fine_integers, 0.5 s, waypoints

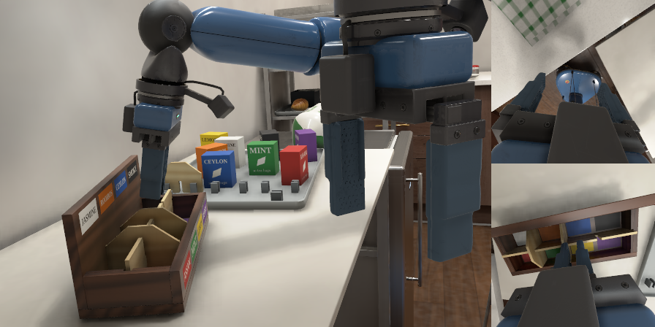R 637 -260 105, 19 -10 -98, -45 -89 1, 14. L 562 156 165, 0 0 -100, 0 -100 0, 94. Base. Camera 787 418 287, -39 -89 -23, -90 42 -8
63742,-25960,10488,29890,-7051,3194,1448,56227,15646,16450,31410,-1,-16,9400,0,0,0

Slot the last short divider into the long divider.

58100,-38788,11865,29478,-8358,3043,1448,56198,15590,16477,31417,0,-4,9400,-9,6,-1
